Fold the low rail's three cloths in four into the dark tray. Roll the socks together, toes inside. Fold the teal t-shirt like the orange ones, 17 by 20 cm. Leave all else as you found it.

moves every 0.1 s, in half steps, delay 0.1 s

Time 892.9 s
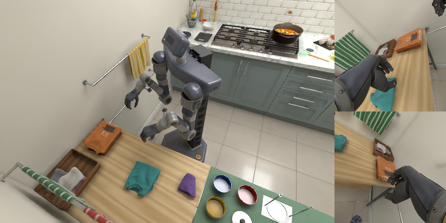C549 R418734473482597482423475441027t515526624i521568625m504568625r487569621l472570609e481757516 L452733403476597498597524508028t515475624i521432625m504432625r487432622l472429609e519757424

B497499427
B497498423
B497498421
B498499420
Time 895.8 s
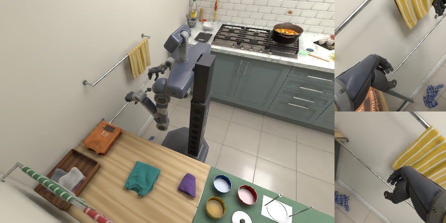C549 R452738558475597503406475524027t515526624i521568625m504568625r487569621l472570609e524761536 L418738489484597517566524429028t515475624i521432625m504432625r487432622l472429609e475761449

R502540499e504540501 L500540500e500540500
R502546500e513542507 L502544499e508542500
R502550499e525542515 L502550499e517542498
R502548499e518542511 L502546500e513542499
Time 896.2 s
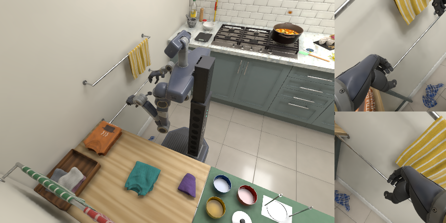C549 R452748558475597503406475524027t515526624i521568625m504568625r487569621l472570609e525769537 L418748489484597517566524429028t515475624i521432625m504432625r487432622l472429609e476769449

R502542500e505540503 L502542500e504540499
R502538500e500540500 L502538499e500540500
R502538499e498540500 L500538498e498540500
R502538499e498540500 L502538500e498540500
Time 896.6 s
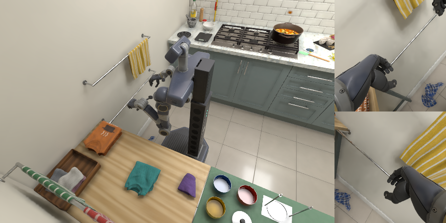C549 R452758558475597503406475524027t515526624i521568625m504568625r487569621l472570609e528778538 L418757489484597517566524429028t515475624i521432625m504432625r487432622l472429609e478778448

R502536500e495540497 L502536500e496540501
R502538500e498540500 L502538499e498540500
R500538498e497540497 L502538499e498540500
R500540498e500540498 L502540500e500540500
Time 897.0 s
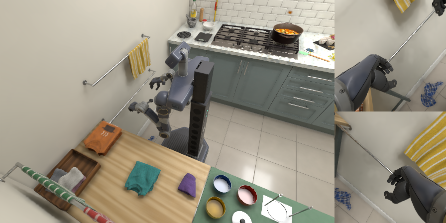C549 R452766558475597503406475524027t515526624i521568625m504568625r487569621l472570609e528787538 L418766489484597517566524429028t515475624i521432625m504432625r487432622l472429609e478787448

R502540499e498540500 L500538500e498540501
R502542500e502540500 L500540498e500540500
R502540500e500540500 L502540499e500540500
R502538499e494540499 L502538500e498540501
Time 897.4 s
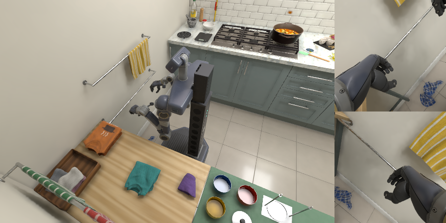C549 R452776558475597503406475524027t515526624i521568625m504568625r487569621l472570609e528796538 L418775489484597517566524429028t515475624i521432625m504432625r487432622l472429609e478796448

R502540499e500540500 L502540500e500540500
R500540500e502540500 L502540499e500540500
R502538500e496540499 L502538499e498540500
R502536500e495540497 L502538500e496540501
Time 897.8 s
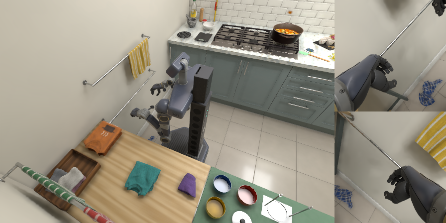C549 R452785558475597503406475524027t515526624i521568625m504568625r487569621l472570609e528805538 L418785489484597517566524429028t515475624i521432625m504432625r487432622l472429609e478805448

R500536498e495540497 L500538500e496540501
R500540498e504540501 L500540500e502540500
R502542500e504540501 L502540499e502540499
R502538500e497540497 L502538499e496540499
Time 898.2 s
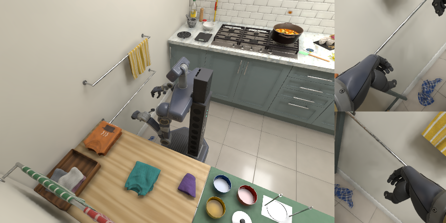C549 R452794558475597503406475524027t515526624i521568625m504568625r487569621l472570609e528814538 L418794489484597517566524429028t515475624i521432625m504432625r487432622l472429609e478814448

R502538499e498540500 L502538499e498540500
R502538499e498540500 L500538500e498540501
R502540500e500540500 L502538500e500540502
R500540500e502540500 L502540500e502540500
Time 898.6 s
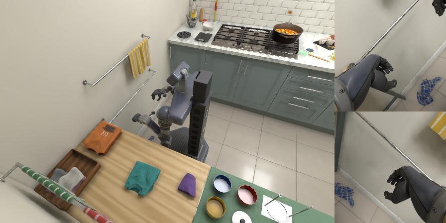C549 R452802558475597503406475524027t515526624i521568625m504568625r487569621l472570609e528823538 L418802489484597517566524429028t515475624i521432625m504432625r487432622l472429609e478823448

R500540498e501540502 L500540498e502540499
R502540500e500540500 L500540498e500540500
R502538500e497540497 L502538500e496540499
R500538498e498540500 L502538500e498540500
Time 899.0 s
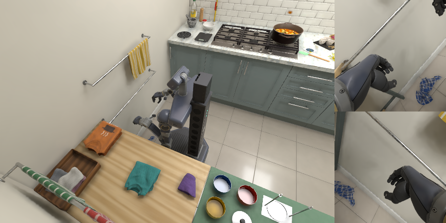C549 R452812558475597503406475524027t515526624i521568625m504568625r487569621l472570609e528832538 L418812489484597517566524429028t515475624i521432625m504432625r487432622l472429609e478832448

R500536500e495540497 L500536498e498540501
R502540500e500540500 L502540500e500540500
R502542499e502540500 L502540500e500540500
R502538499e497540497 L502538500e498540501
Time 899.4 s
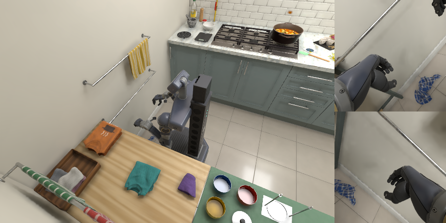C549 R452821558475597503406475524027t515526624i521568625m504568625r487569621l472570609e528841538 L418820489484597517566524429028t515475624i521432625m504432625r487432622l472429609e478841448

R500538500e496540499 L500538500e498540500
R500538500e494540499 L500538498e496540499
R502534500e484540490 L502532499e487540501
R502526499e471536482 L502526500e479538503
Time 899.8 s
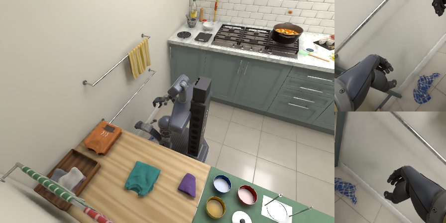C549 R452829558475597503406475524027t515526624i521568625m504568625r487569621l472570609e527850538 L418829489484597517566524429028t515475624i521432625m504432625r487432622l472429609e477851448

R500520498e482526489 L500520500e487528501
R500514500e496514499 L500514500e498516500
R502506500e501506502 Le504506501
Re502502500 L502504499
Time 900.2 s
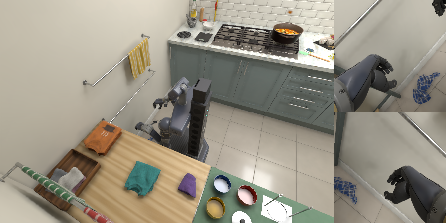C549 R452833558475597503406475524027t515526624i521568625m504568625r487569621l472570609e523856535 L418833489483597517566524429028t515475624i521432625m504432625r487432622l472429609e474857449

hold
L500500500
hold
hold
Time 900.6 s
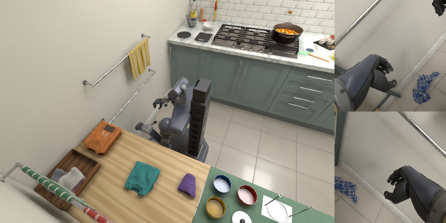C549 R452833558475597503406475524027t515526624i521568625m504568625r487569621l472570609e523857535 L418833489483597517566524429028t515475624i521432625m504432625r487432622l472429609e475857449

R500504500 L502502500
R500512500e501512502 L502512499e502512499
R502524500e496528499 L502526499e498528500
R502538500e500538500 L500538500e500538500
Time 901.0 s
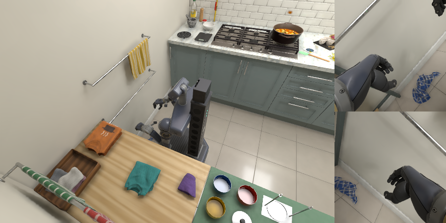C549 R452835558475597503406475524027t515526624i521568625m504568625r487569621l472570609e524858536 L418835489483597517566524429028t515475624i521432625m504432625r487432622l472429609e475858449

R500548498e520542511 L500548500e513542499
R500552498e525542515 L502550500e517542498
R502544500e511542505 L502544500e506542500
R502540500e503540503 L500540498e502540500
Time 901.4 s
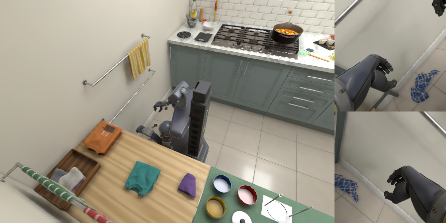C549 R452846558475597503406475524027t515526624i521568625m504568625r487569621l472570609e527867538 L418846489484597517566524429028t515475624i521432625m504432625r487432622l472429609e478867448

R500540498e503540503 L500540498e502540500
R500540498e500540500 L502538500e500540500
R502538500e493540494 L502536500e496540499
R502536500e493540496 L500538500e496540499
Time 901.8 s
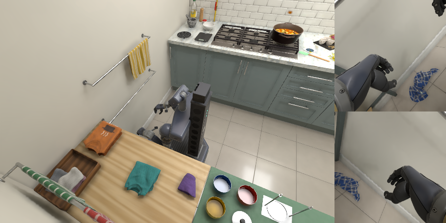C549 R452855558475597503406475524027t515526624i521568625m504568625r487569621l472570609e528876538 L418855489484597517566524429028t515475624i521432625m504432625r487432622l472429609e478876448

R500538500e498540500 L500540500e498540500
R500540500e502540500 L502540500e500540500
R502536499e489540493 L502534499e491540502
R502522500e468534481 L500522498e477536502
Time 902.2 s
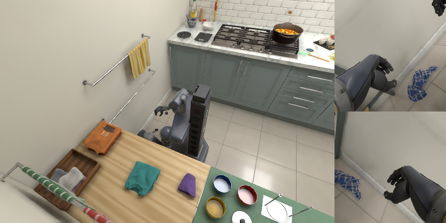C549 R452864558475597503406475524027t515526624i521568625m504568625r487569621l472570609e527885538 L418864489484597517566524429028t515475624i521432625m504432625r487432622l472429609e478885448

R500508500e475516485 L500508500e483518502
hold
hold
hold
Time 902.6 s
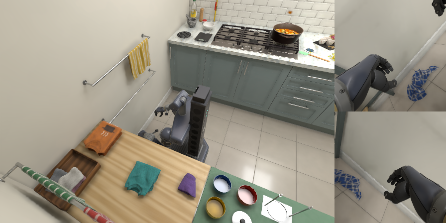C549 R452866558475597503406475524027t515526624i521568625m504568625r487569621l472570609e523889535 L418866489483597517566524429028t515475624i521432625m504432625r487432622l472429609e474890449

hold
R494528499500500498500t500499500i500502500m500501500r500501500l500502500 L498524500500498500500t500501500i500498500m500499500r500498500l500499500
R488556499 L498550501499496498500
R486566498499500498500 L498558501499496498500i500499500
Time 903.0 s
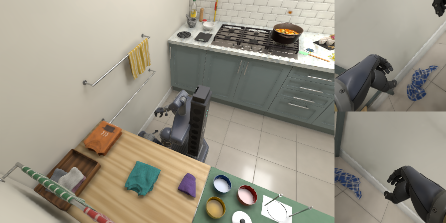C549 R451870558476597503406476524029t515525624i521569625m504569625r487569621l472571609e527890538 L417869489484597517567523429029t515475624i521431625m504431625r487431622l472429609e478890448

R484564498499502496500 L496556501498496500500
R484564496 L496556501498494500500
R484564498500502498500 L497556503
R486564498499500496500 L498556501498496500500
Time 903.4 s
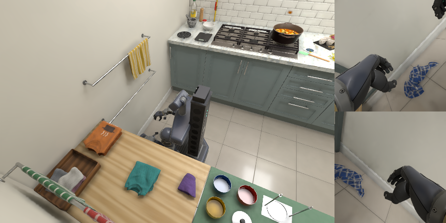C549 R448885558479598503405479525030t515525624i521570625m504569625r487570621l472572609e544887550 L416882489485598515570521432030t515475624i521431625m504431625r487430622l472428609e494888447

R486564498499500496500 L496556501499494498500
R484564498 L496556501
R484564498500502498500 L498556501498496500500
R484564498499502496500 L498556501498494500500
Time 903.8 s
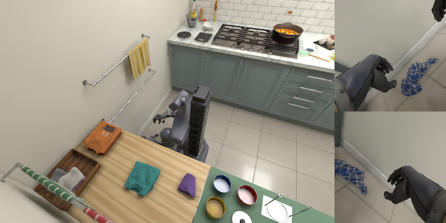C549 R444900557482598503405482525030t515525624i521570625m504569625r487570621l472572609e550885554 L415895490486598514572520433030t515475624i521431625m504431625r487430622l472428609e504886445

R486564498e500498508 L495556503499494498500
R486562498500500498500e498500508 L495556503
R484562498501502496500e494502500 L496556501498496500500
R484562496499502496500 L496556501498496500500
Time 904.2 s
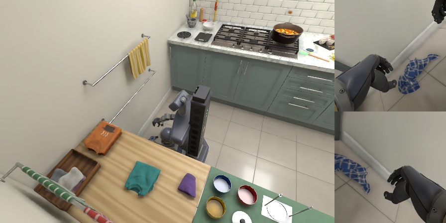C549 R441914557485599503405485526030t515525624i521570625m504569625r487570621l472572609e550885555 L415908490487598512575518436030t515475624i521431625m504431625r487430622l472428609e509884444

R484564498 L498556501498496500500
R484564498500500498500 L498556501499494498500
R484562498501500496500 L496556501
R486562498501502496500 L494556500500496500500
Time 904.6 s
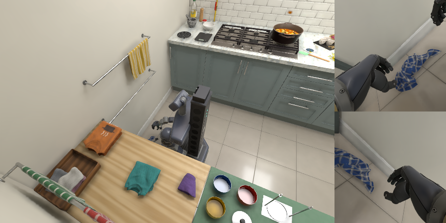C549 R437929556488599503404488527030t515525624i521570625m504569625r487570621l472572609e547886554 L414921491488599510577515438030t515475624i521431625m504431625r487430622l472428609e511883444

R484564498499502496500 L496556501498494500500
R484564498 L498554501
R486558498500500498500 L496550501499496498500
R492534500500500498500 L498530501
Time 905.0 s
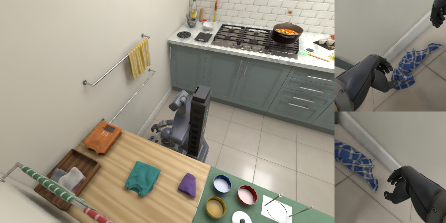C549 R434943556491600502404491527030t515525624i521570625m504569625r487570621l472572609e542888550 L413933491489599508579514441030t515475624i521431625m504431625r487430622l472428609e511883444

R498510500
L500500500
hold
hold
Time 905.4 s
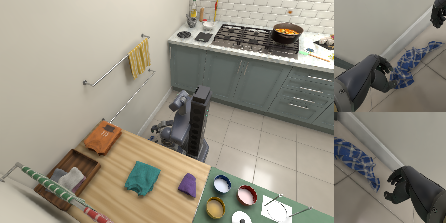C549 R433946556492600502404491527030t515525624i521570625m504569625r487570621l472572609e540888548 L412936491489599508580513441030t515475624i521431625m504431625r487430622l472428609e510884444

hold
R500498502 L500498500
L500498502
hold
R498500500
hold
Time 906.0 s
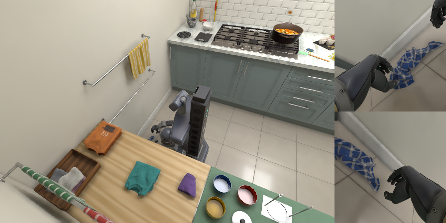C549 R433946556492600502404491527030t515525624i521570625m504569625r487570621l472572609e540888548 L412936491489599508580513441030t515475624i521431625m504431625r487430622l472428609e510884444

hold
R500498502 L498498500 B499500500
R495498503 L493498502 B497500500
R488498505 L486500507 B493500500
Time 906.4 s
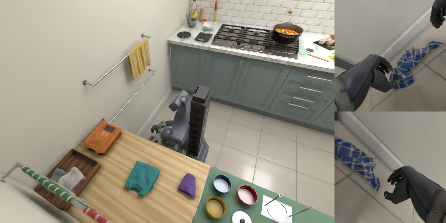C549 R433946556492600502404491527030t515525624i521570625m504569625r487570621l472572609e540888548 L412936491489599508580513441030t515475624i521431625m504431625r487430622l472428609e510884444

R482498508 L483500510 B490500500
R479498511 L481498510 B488500500
R479500511 L477498509 B488500500
R479500511 L479500511 B488500500
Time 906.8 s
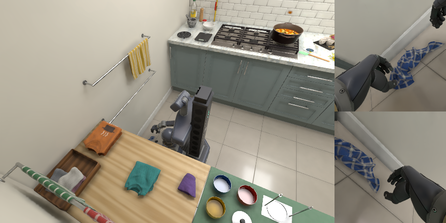C549 R433946556492600502404491527030t515525624i521570625m504569625r487570621l472572609e540889543 L412936491489599508580513441030t515475624i521431625m504431625r487430622l472428609e509885443

R479500509 L481500512 B488500500
R483498508 L483498508 B490500500
R490498506 L490498506 B494500500
R495498503 L495500503 B497500499
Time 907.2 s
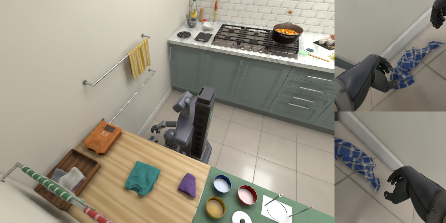C549 R433946556492600502404491527030t515525624i521570625m504569625r487570621l472572609e539890537 L412936491489599508580513441030t515475624i521431625m504431625r487430622l472428609e509887441

hold
R500500500
hold
hold
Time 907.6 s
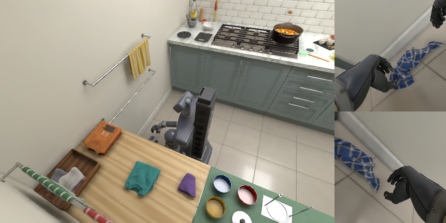C549 R433946556492600502404491528030t515525624i521570625m504569625r487570621l472572609e539890536 L412936491489599508580513441030t515475624i521431625m504431625r487430622l472428609e508887441

R497512497500506500500t500501500m500498500r500499500l500498500
R493528496499512498500t501503500m500499500r500498500l500497500
R491532496499514498500t501512497i500495499m500497499
R493532496499514498500t500502500i500499500m500499500
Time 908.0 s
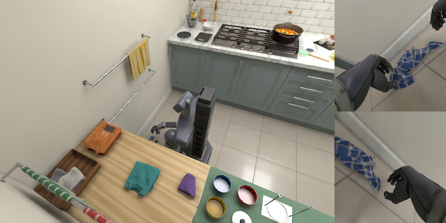C549 R432949556493600502406492532028t515526624i521570625m504568625r487569621l472570609e537890535 L412936491489599508580513441030t515475624i521431625m504431625r487430622l472428609e508887441

R491530494499512498500t501509498i500495499m500496499
R493530496499514498500t500495502i500500501m500500501
R493532496499514496500t500502500i500499500m500499500
R493532496501512496500t499494502i500501501m500501501
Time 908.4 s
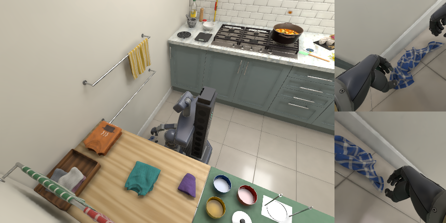C549 R431957555495600501409495542017t516533623i521566625m504565625r487568621l472569609e532889532 L412936491489599508580513441030t515475624i521431625m504431625r487430622l472428609e508887441

R494526499500508500500m500501500
R498520500t500496500
R500518500t500498500
R500518500
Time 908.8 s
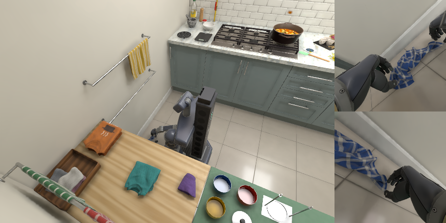C549 R429963554497600501412496547024t515528625i521567626m504567625r487568621l472569609e528889529 L412936491489599508580513441030t515475624i521431625m504431625r487430622l472428609e508887441

R500520502
R500520502
R498520500
R498518500
